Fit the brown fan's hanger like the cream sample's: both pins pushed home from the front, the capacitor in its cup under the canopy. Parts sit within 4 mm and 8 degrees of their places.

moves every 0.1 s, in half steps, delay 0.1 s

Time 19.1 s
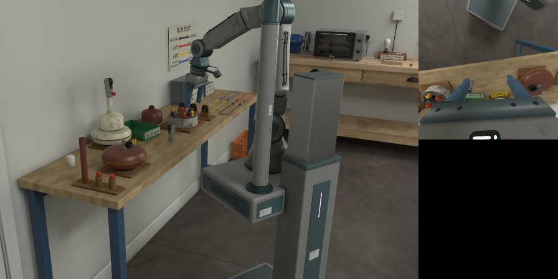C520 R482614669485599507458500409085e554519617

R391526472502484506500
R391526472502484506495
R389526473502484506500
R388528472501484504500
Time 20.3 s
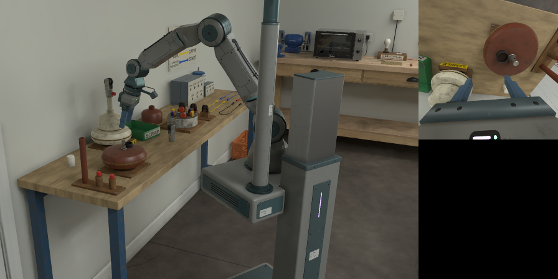C520 R415631651473596503489500401073e502536618

R391526472502484506500
R391526472500484507500
R390526470499484506500e428576502
R391528472499486506496
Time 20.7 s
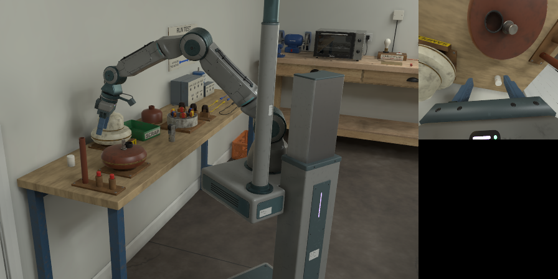C520 R392637645470595500500500400069e487548619

R395530471500486507500
R402536474499486506500
R426546481501490504500
R450556487500494503500
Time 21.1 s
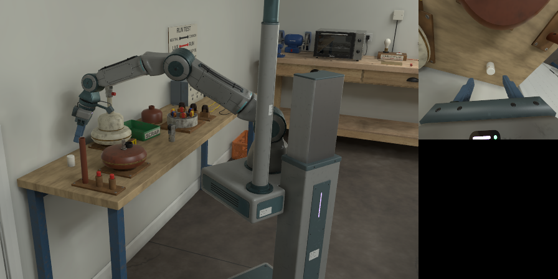C520 R371643639467594496510500401065e473567620

R476548495500496503500
R491534502
R498518504
hold
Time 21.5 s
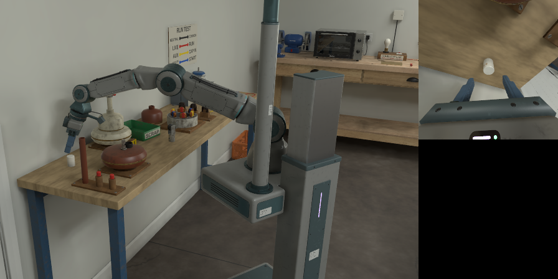C520 R364653637466594495514500401065e468578622

R500500500
hold
hold
hold
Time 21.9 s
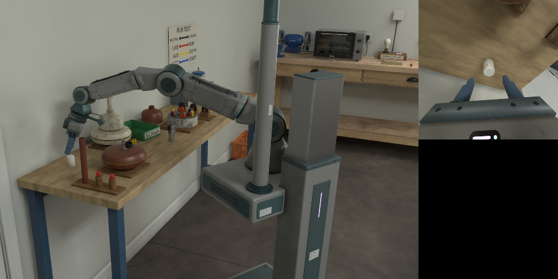C520 R364654637466594495513500401065e468579622

hold
R501498502
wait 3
R502510499
R502522499
